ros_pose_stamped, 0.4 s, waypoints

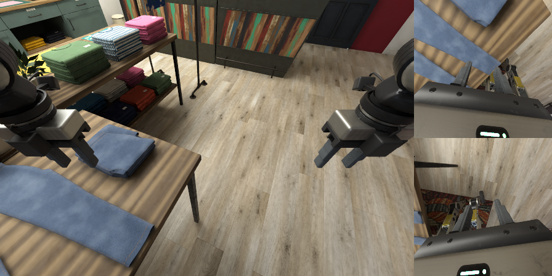R 318 -269 1041, 0 0 -100, 0 -100 0, 50. L 318 271 1042, 0 0 -100, 0 -100 0, 50. Base. Head 0 49. Camera 119 0 1341, 66 0 -75, 0 -100 0
right_pose: {position: {x: 0.3179, y: -0.2694, z: 1.0410}, orientation: {x: 1.000, y: -0.001, z: -0.002, w: 0.000}}
right_gripper: {position: 0.0496}
left_pose: {position: {x: 0.3182, y: 0.2714, z: 1.0422}, orientation: {x: 1.000, y: -0.001, z: -0.001, w: 0.000}}
left_gripper: {position: 0.0495}
base: {forward: 0.0000, left: 0.0000, turn_left: 0.000}
head: {pan: -0.001, tilt: 0.848}

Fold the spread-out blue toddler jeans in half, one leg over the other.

right_pose: {position: {x: 0.3181, y: -0.2692, z: 1.0410}, orientation: {x: 1.000, y: -0.001, z: -0.002, w: 0.000}}
left_pose: {position: {x: 0.3174, y: 0.2716, z: 1.0420}, orientation: {x: 1.000, y: -0.001, z: -0.002, w: 0.000}}
base: {forward: 0.0121, left: 0.0019, turn_left: 0.246}
head: {pan: 0.001, tilt: 0.848}
